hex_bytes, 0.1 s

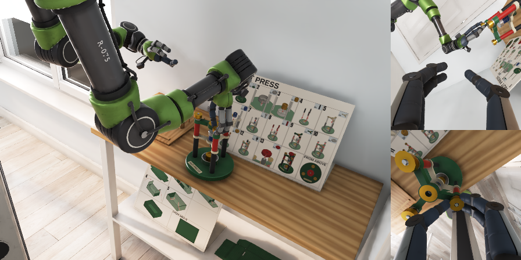R 105 573 900, 0 100 -1, 41 -1 -91, 17, tips 0 -18 144, 12 16 146, -12 17 146. L -59 450 1144, 58 -15 -80, 61 73 30, 32, tips 0 25 146, 12 -24 147, -12 -24 147. Base. Camera 770, 4 55 84, 100 -7 0

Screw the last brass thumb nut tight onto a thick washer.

8068018027FD804A25FBC8008008008008008008007F07F3800800800800800800BF0800800800800800800800800800800800800
